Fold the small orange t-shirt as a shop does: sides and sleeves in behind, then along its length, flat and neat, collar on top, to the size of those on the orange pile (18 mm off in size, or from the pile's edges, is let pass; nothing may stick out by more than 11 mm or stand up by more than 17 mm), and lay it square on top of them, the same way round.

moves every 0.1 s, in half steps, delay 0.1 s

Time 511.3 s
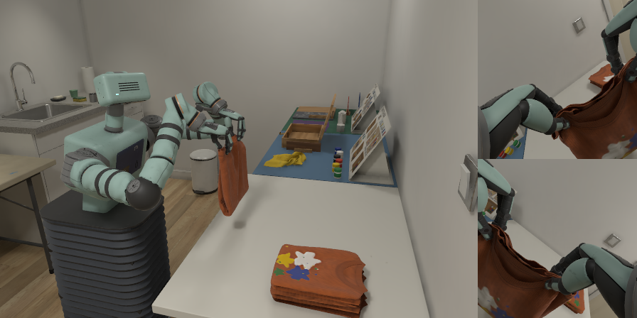C520 R490593521526595516594479474001t512527606i518540605m504541606e435602465 L498592552514595473406521526000t512472605i518458606m503459606e481604625

B546449500
L496496500 B546449500
B545450499
B543452499
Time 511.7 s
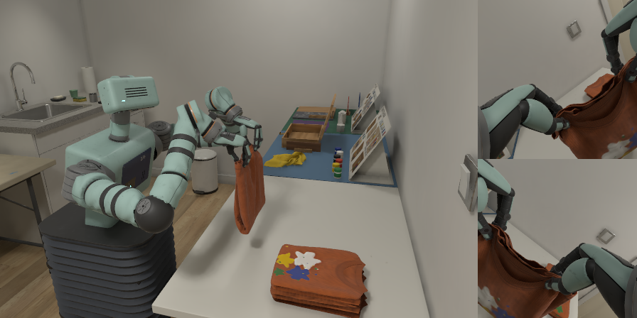C520 R503593493526595517594479474001t512527606i518540605m504541606e449602437 L512593524514595473406521526000t512472605i518458606m503459606e494603598

B541454500
B538457500
B535462500
B531466500
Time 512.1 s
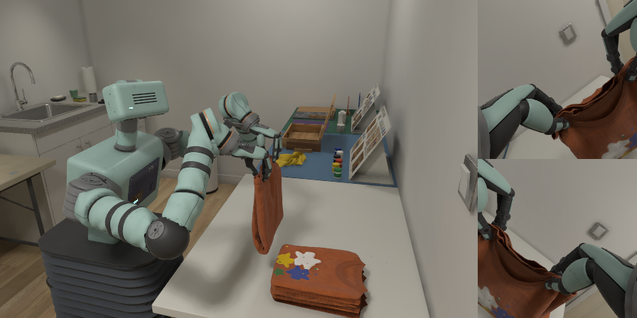C520 R515593468526595517594479474001t512527606i518540605m504541606e461602413 L524593498514595473406521526000t512472605i518458606m503459606e507603573

B526471499
B521477499
B516483500
B510489500
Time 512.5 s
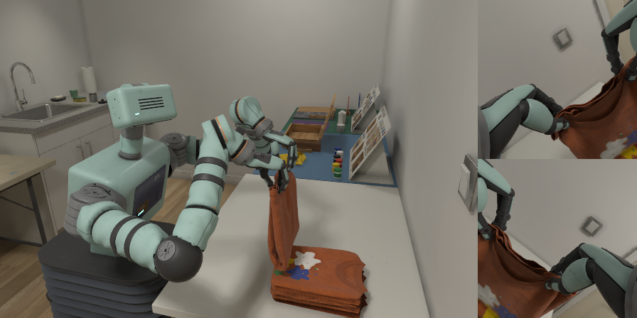C520 R523593451526595517594479474001t512527606i518540605m504541606e469601397 L532593482514595473406521526000t512472605i518458606m503459606e515603557

B504495500
hold
hold
hold
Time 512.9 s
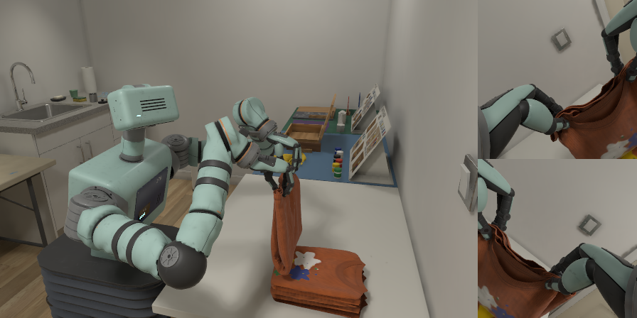C520 R525593448526595516594479474001t512527606i518540605m504541606e470601393 L534593479514595473406521526000t512472605i518458606m503459606e517603553

hold
hold
hold
hold
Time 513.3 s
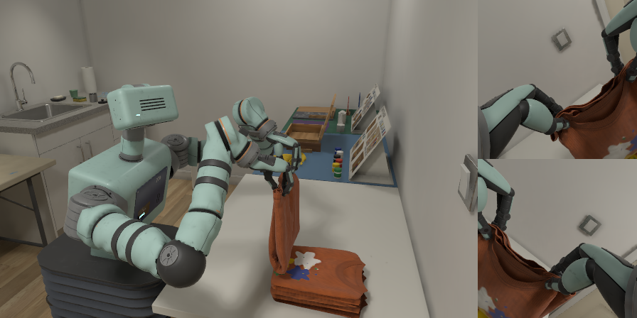C520 R525593448526595516594479474001t512527606i518540605m504541606e470602393 L534593479514595473406521526000t512472605i518458606m503459606e517604553

hold
hold
hold
hold
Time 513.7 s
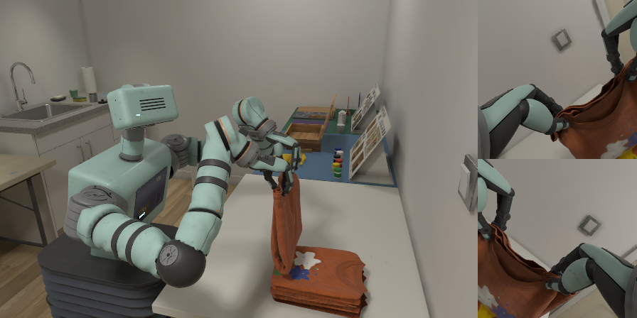C520 R525593449526595516594479474001t512527606i518540605m504541606e470602393 L534592479514595473406521526000t512472605i518458606m503459606e517603553

hold
hold
hold
hold
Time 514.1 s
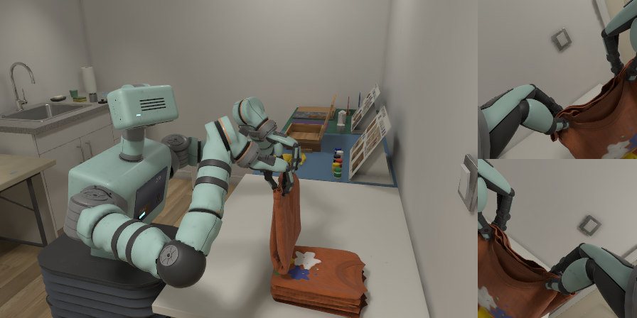C520 R525593448526595516594479474001t512527606i518540605m504541606e470602393 L534593479514595473406521526000t512472605i518458606m503459606e517603553

hold
hold
hold
hold
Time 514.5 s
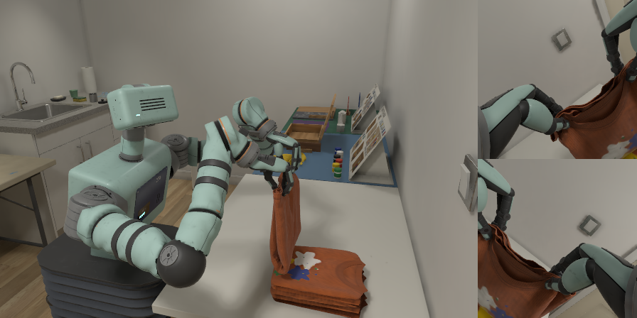C520 R525593448526595516594479474001t512527606i518540605m504541606e470602393 L534593479514595473406521526000t512472605i518458606m503459606e517603553

hold
R497494501
Re506504501 L497494501e504504497
Re509504500 Le508502497
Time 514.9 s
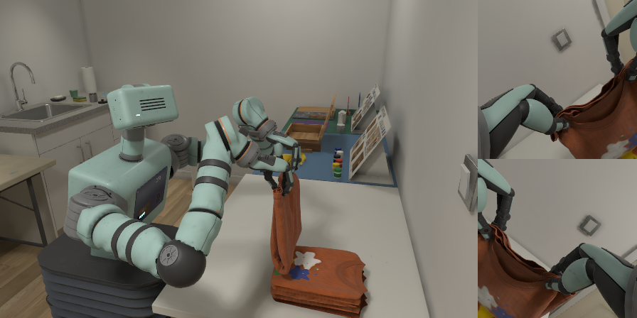C520 R525592448526595516594479474001t512527606i518540605m504541606e470602393 L534593479514595473406521526000t512472605i518458606m503459606e517603553

R497496501e512504499 L497494501e511502496
Re512502499 Le511500496
R495492502e514502498 Le513502495
Re514502498 Le513502495
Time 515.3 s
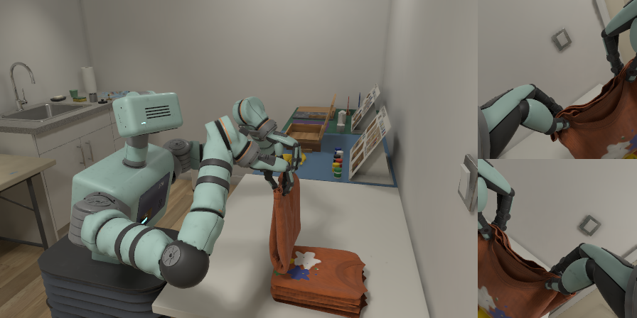C520 R525593448526595516594479474001t512527606i518540605m504541606e472602393 L534592479513595473406521526000t512472605i518458606m503459606e519603553

Re514504498 L495494502e513502495
Re513504500 Le511502494
Re513508500 Le511506494
Re513508501 Le510506493
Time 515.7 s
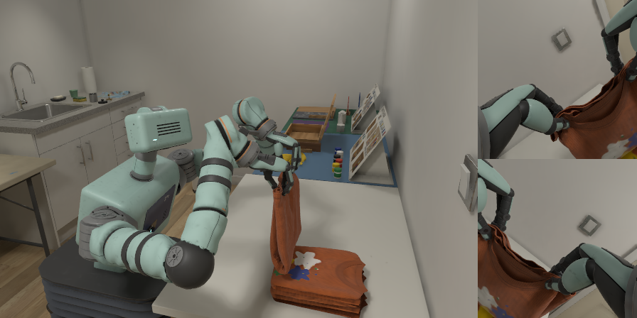C520 R525592448525595516594479474001t512527606i518540605m504541606e475601392 L534592479513595473406521526000t512472605i518458606m503459606e521602553

Re513510501 Le510508493
R496496503e512510503 L497496501e510508493
R497498501e514516504 Le510512489
R497496501e513514506 L497496501e508512488
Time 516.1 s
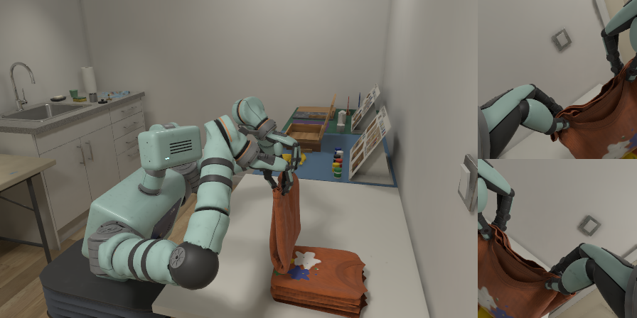C520 R525592449525595516594479474001t512527606i518540605m504541606e477602392 L534592479514595473406521526000t512472605i518458606m503459606e523602552

R497496501e509512504 Le506512492
Re507512503 L495496502e505512494
R495498502e508514502 L495498502e505514494
Le506514492
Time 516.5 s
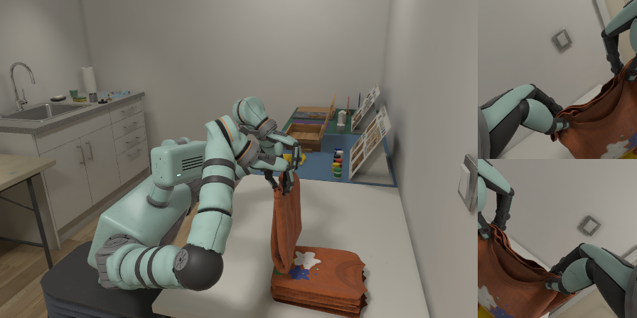C520 R525592448526595516594479474001t512527606i518540605m504541606e478603393 L534592479514595473406521526000t512472605i518458606m503459606e524603551

hold
hold
hold
hold
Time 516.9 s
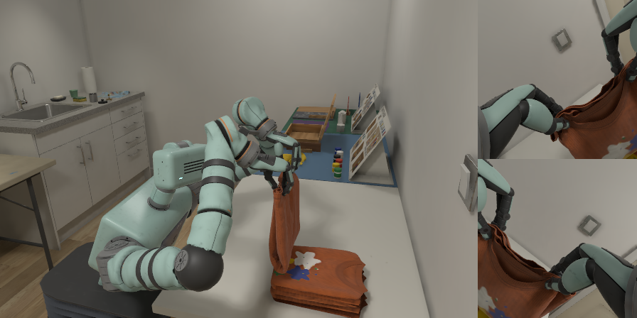C520 R525592448526595516594479474001t512527606i518540605m504541606e478603393 L534592479514595473406521526000t512472605i518458606m503459606e524604550

hold
hold
hold
hold
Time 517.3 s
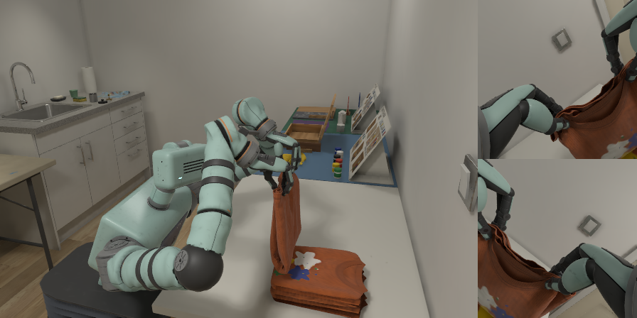C520 R525593448526595516594479474001t512527606i518540605m504541606e478603393 L534592479514595473406521526000t512472605i518458606m503459606e524604550

hold
R487498499501500503500 L489500499501500503500
R479500497502500505500 L479502497502500505500e494488508
R478502496501500507500e483492485 L476502495501500507500e492484507
R480504495501500507500e483492485 L479502497501500507500e496492505
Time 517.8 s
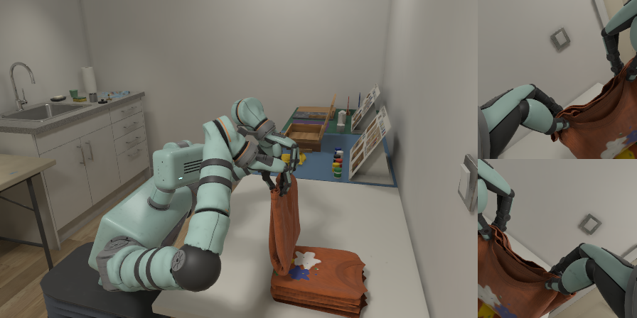C520 R523593448524596517595481473001t512527606i518540605m504541606e477602391 L532593479512596474405519526000t512472605i518458606m503459606e523602551

R486506498501500507500e490498489 L484504497501502507500e496496503
R489508499503500508500 L490508498503502508500e498498504
R494510499503500508500 L496510500503500508500e501502503
R498512499503500508500 L497512501503500508500e501502503
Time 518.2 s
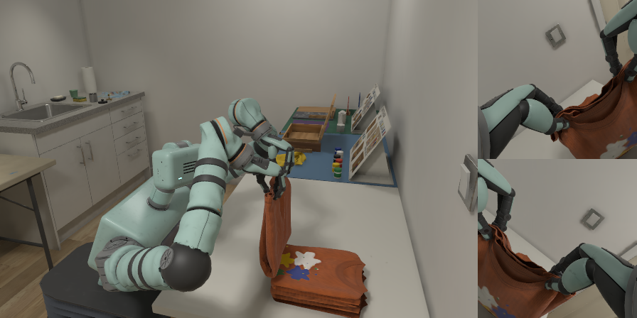C520 R520595447519597518595487473001t512527606i518540605m504541606e473600389 L528595478506597475405513527000t512472605i518458606m503459606e521599553

R500516500502500510500 L497516501503500508500
R500518500502500510500 L500518500502500510500
R502516501503500508500 L504516500503500508500
R504514500501500507500 L507514499501500507500
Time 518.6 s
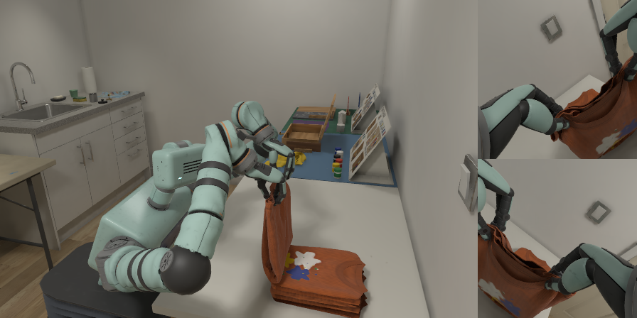C520 R520599447512597520596494473001t512527606i518539605m504541606e473602388 L528599478500597477404506527000t512472605i518458606m503459606e521599554

R510510498501500507500 L510510498501500507500
R517510497503500508500 L515510496503500508500
R520508494503500508500 L518510495503500508500
R521508492502500505500 L520508494501500507500
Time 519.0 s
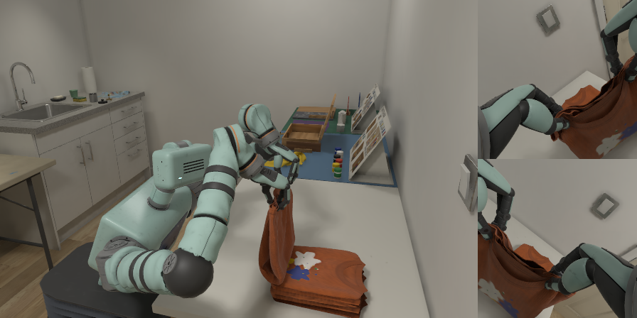C520 R522602447506597522596500473001t512526606i518539605m504541606e474603388 L531602477494597478404500527000t512472605i518458606m503459606e522601553

R520508494502500505500 L520508494502500505500
R518508495501500507500e521522508 L520508496502500505500
R515508496502500505500 L517508497502500505500
R515510496502500505500 L515508496502500505500
